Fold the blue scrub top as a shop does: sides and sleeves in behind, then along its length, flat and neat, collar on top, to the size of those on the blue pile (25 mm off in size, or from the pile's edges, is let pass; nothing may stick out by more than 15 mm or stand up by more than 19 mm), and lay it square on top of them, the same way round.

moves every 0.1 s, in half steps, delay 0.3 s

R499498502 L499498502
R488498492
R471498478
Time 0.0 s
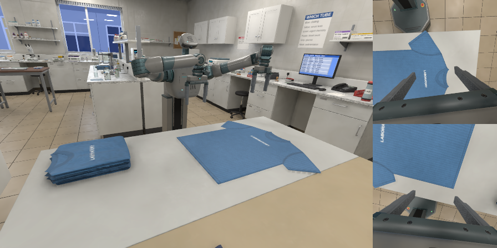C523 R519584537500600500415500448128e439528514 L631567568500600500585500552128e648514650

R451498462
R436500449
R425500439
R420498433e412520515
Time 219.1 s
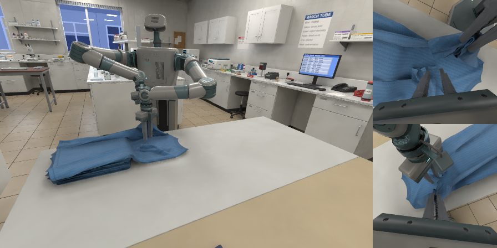C523 R441605515521587455404526505006e353512524 L449628490500600500554500584031e532551503

L500510500
L501520498
L501524498
L500530500
L500532500500500500500
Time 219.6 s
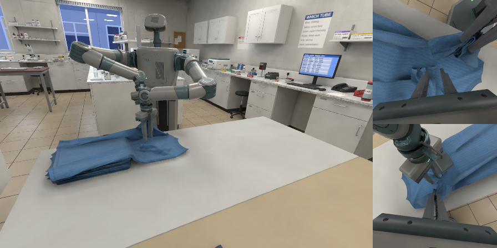C523 R441605515521587455404526505006e353512524 L449629490500600500554500584034e532552504

L500532500
L500532500
L499528502
L499522502
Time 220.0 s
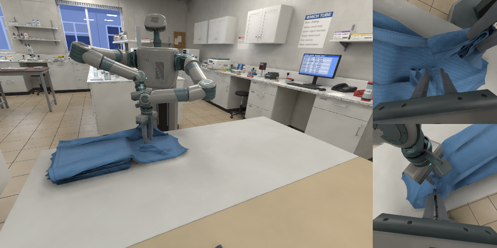C523 R441605515521587455404526505006e353512524 L449634490500600500554500584034e532555504

L499512502
L499504502500500500500
hold
hold
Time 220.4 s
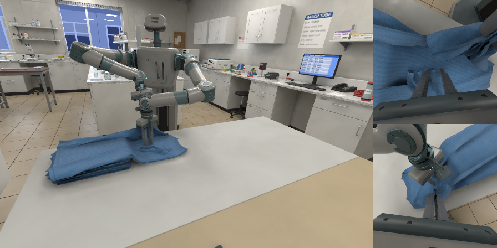C523 R441605515521587455404526505006e353512524 L449639489500600500554500584034e531557505

L501500503500500500497
hold
L501500503500500500497
hold
L499498502500500500497
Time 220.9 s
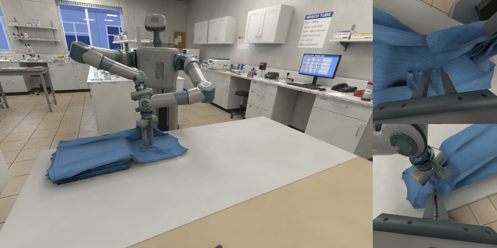C523 R441605515521587455404526505006e353512524 L449639489500600500554500584031e531557505

hold
L499498502500500500497
hold
L501498503500500500497
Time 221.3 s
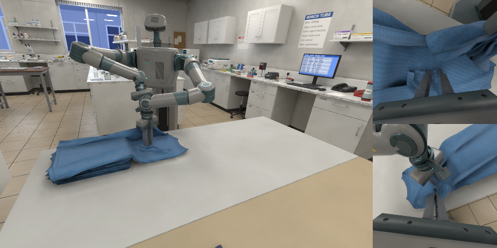C523 R441605515521587455404526505006e353512524 L449639490500600500554500584025e531557505

hold
L501498503500500500497
hold
L499500502500500500497
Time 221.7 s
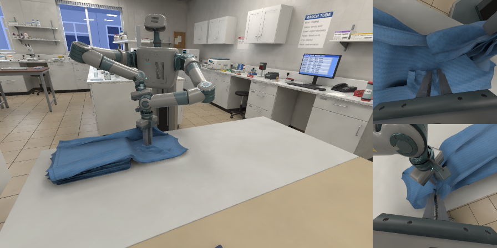C523 R441605515521587455404526505006e353512524 L449639489500600500554500584020e531557505

hold
L499500502500500500497
hold
L501498503500500500497
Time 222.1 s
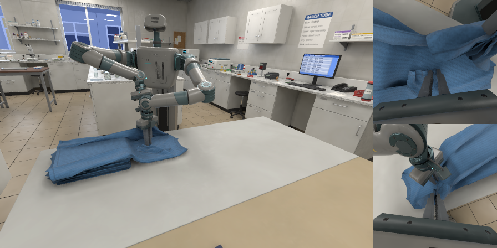C523 R441605515521587455404526505006e353512524 L449639490500600500554500584014e531557505

hold
L501498503500500500497
hold
hold
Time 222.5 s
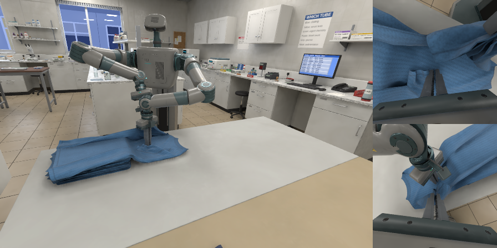C523 R441605515521587455404526505006e353512524 L449639490500600500554500584006e531557505

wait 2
L499500502500500500508
hold
L499496502502500501500
L499492502505500506500
R499500504 L501488503510500510500
R498500506 L502486504514500515500
R497498508 L503484507516500518500
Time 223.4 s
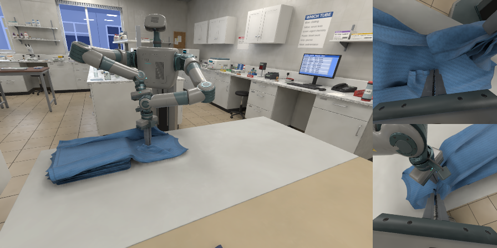C523 R441605515521587455404526505006e353512524 L449639490499600501554500584003e532557505

R496498509 L505484511520500521500
R496498509 L506488516523500523500
R497498512 L509490523528502524500
R495498511 L510494528529502525500
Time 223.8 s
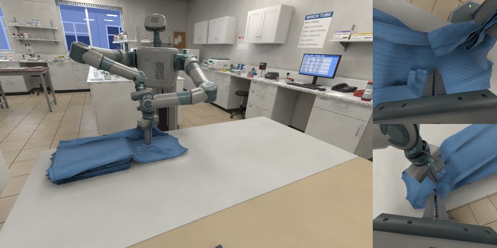C523 R441605515521587455404526505006e353512524 L449637490491599509554497584003e537558507

R495498511 L512496535532502524500
L511496537529502522500
R497498508 L508498534525504517500
L506500531519504511500
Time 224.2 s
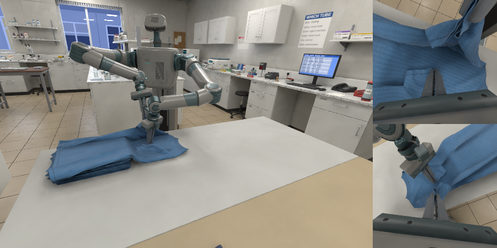C523 R440605517521587455404526505006e352512524 L451636493479595524556491583003e543560510

R498498506 L504504527517504507500
L503506524514504505500
L502506518511502505500
L502506516508502503500
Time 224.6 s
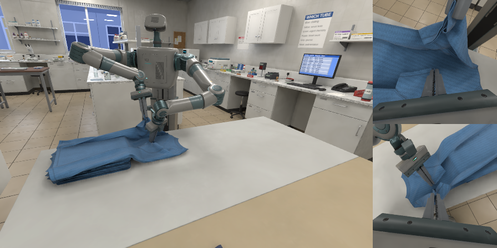C523 R440605517521587455404526505006e352512524 L452636499471588537558485580003e546563513

hold
hold
hold
hold
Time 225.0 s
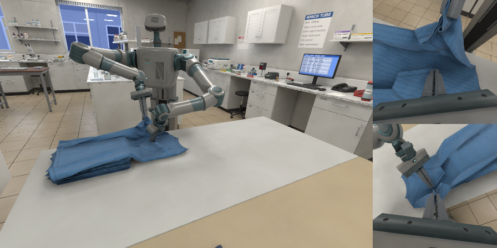C523 R440605518521587455404526505006e352512524 L453637501469585543560482578003e546565514

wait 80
L500484493
L501468484
L502452472
L503444468501498498500
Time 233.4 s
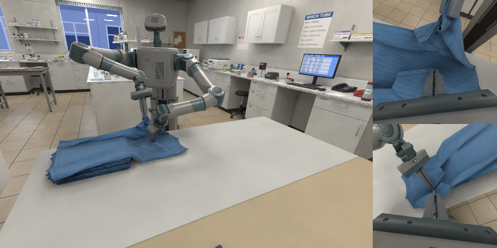C523 R440605518521587455404526505006e352512524 L453637501470585543560482578003e546565514

L506440463
L506438458
L509436455499498497500
L509434451496500495500e486452478
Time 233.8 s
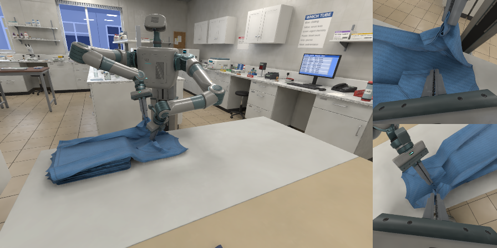C523 R440605518521587455404526505006e352512524 L454629496470585543559481578003e546561512

L514432447495500494500
L514428444493500493500
L517426439494500491500
L519428436494500491500
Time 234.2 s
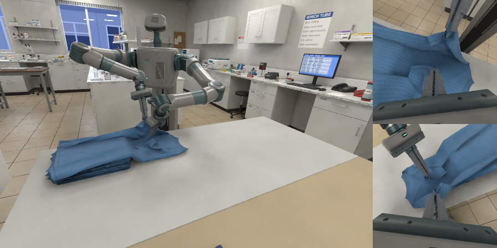C523 R440605518521587455404526505006e352512524 L455619488471586542558481579003e544554509

L523432431494500491500
L526440430492498490500
L527452429491498489500
L528464427489500488500
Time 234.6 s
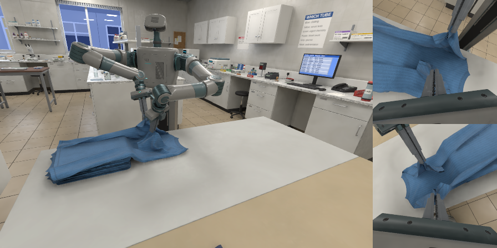C523 R440605518521587455404526505006e352512524 L459607477475588540558481579003e541546505

L532474425485500487500
L534480422480500487500
L535484420478500485500
L538486419478500485500
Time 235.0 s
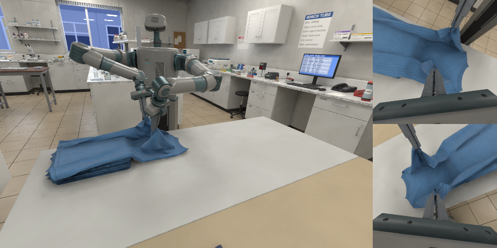C523 R440605518521587455404526505006e352512524 L463601465480592535556482581003e536539502

L538488419478500485500
L537490421477500484500
L536494423476500486500
L536496425476500486500
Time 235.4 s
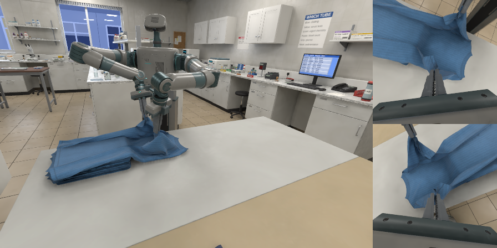C523 R440605518521587455404526505006e352512524 L469599451487596524555487583003e533534501

L534506429476500486500
L532516432475500488500
L529530435475500488500
L530540438475500488500
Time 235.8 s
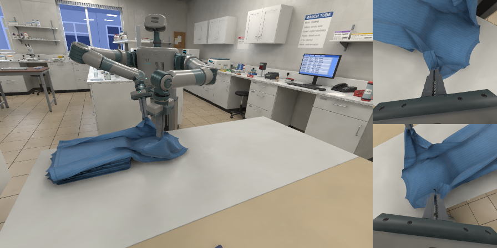C523 R440605518521587455404526505006e352512524 L475598438495599512554493584003e529531500

L528548441476500489500
L527552446476500489500
L524552451478500490500
L523550455478500490500
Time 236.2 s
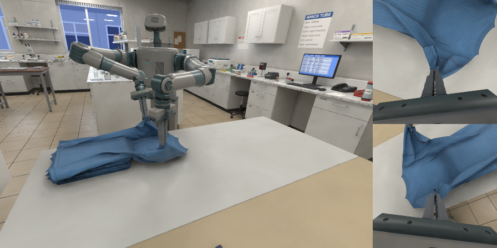C523 R440605518521587455404526505006e352512524 L480605428502600498554501584003e528533499

L523548460478500490500
L520546463480500491500
L518546466481500492500
L516544470481500492500
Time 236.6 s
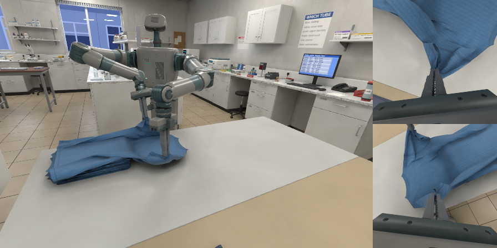C523 R440605518521587455404526505006e352512524 L484612420507599488554507584003e527536499

L516542472484500492500
L514542476484500492500
L513538480486500493500
L510534482487502494500
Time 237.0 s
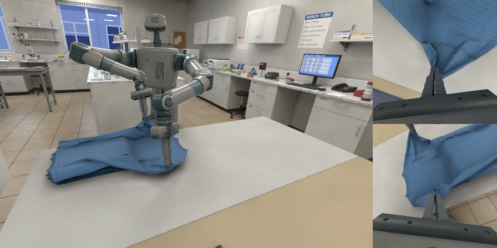C523 R440605518521587455404526505006e352512524 L487621414512597477555514583003e526541500

L507522490491502496500
L502512497
hold
hold
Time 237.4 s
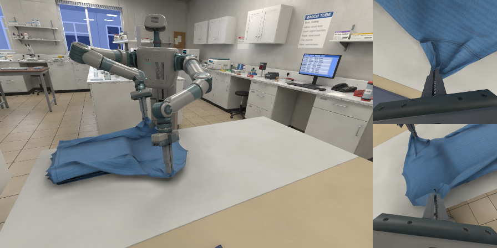C523 R440605518521587455404526505006e352512524 L489627410515594470555517581003e525544500

hold
hold
hold
L498494503
